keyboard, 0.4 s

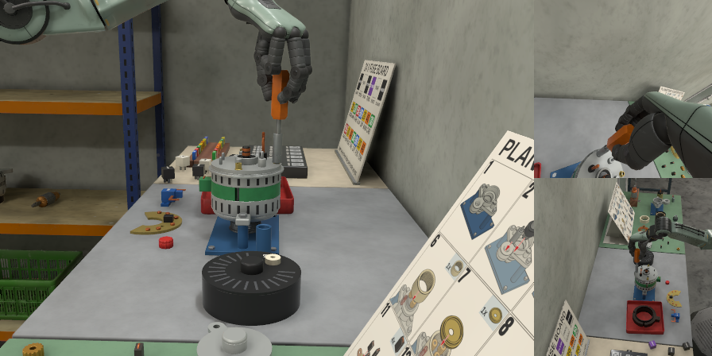R 22 67 851, 0 100 1, 72 1 -70, 22, tips 19 35 148, 31 77 150, 8 75 150, -13 51 67. Base. Camera 323, 0 25 97, 100 -2 0

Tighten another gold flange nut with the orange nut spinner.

> a1 r1 w1 e8 z4 thumb 0 -7 1 index 0 5 1 middle 0 4 1 ring 0 -1 1
